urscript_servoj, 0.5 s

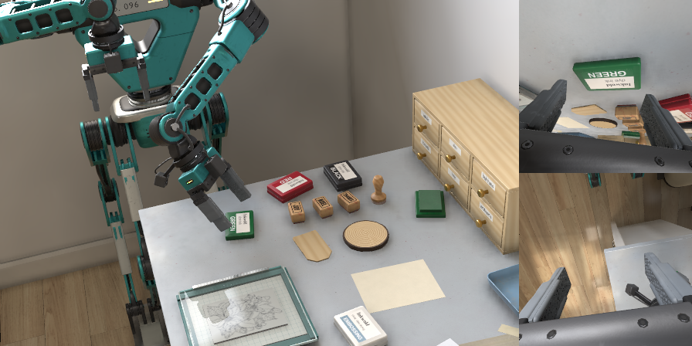R joints 106 31 -86 108 -73 97 -101, 384 -83 236, 0 0 -100, 0 100 0, 94. L joints 94 -2 -122 59 79 -79 119, 593 84 46, 33 45 -83, -81 59 0, 94. Torso joints 117. Camera 1862 -111 957, -82 17 -54, 26 96 -10
servoj([1.8493, 0.5404, -1.4956, 1.8906, -1.2734, 1.6996, -1.7619]) # right
rq_move(0) # right
servoj([1.6399, -0.0304, -2.1305, 1.0302, 1.3739, -1.3867, 2.0783]) # left
rq_move(1) # left
set_torso([0.117])

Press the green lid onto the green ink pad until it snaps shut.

servoj([1.5018, -0.2407, -2.1225, 0.5721, 1.4165, -1.5640, 2.1349]) # left
